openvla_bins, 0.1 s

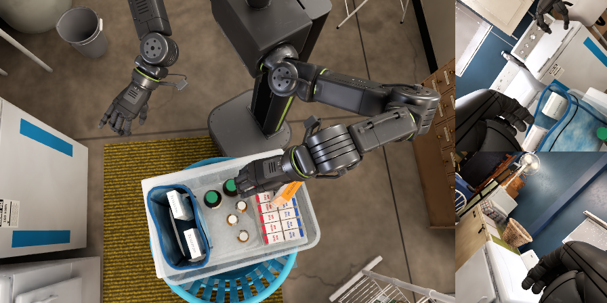R -234 -59 793, -27 56 78, -49 62 -61, 37, tips 16 9 105, 18 56 105, 3 61 105, -10 66 102, -29 100 76. L 68 62 688, -4 42 91, 100 -4 6, 62, tips 13 -2 105, 18 -78 106, 3 -77 105, -10 -78 102, -23 -78 91. Camera 2136, -1 -23 -97

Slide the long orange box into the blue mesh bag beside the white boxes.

131 137 131 124 118 119 116 128 128 128 128 128 128 128 128 128 128 128 128 128 128 128 133 128 131 126 129 138 202 128 128 128 128 128 128 128 128 128 128 128 128 128 127 128
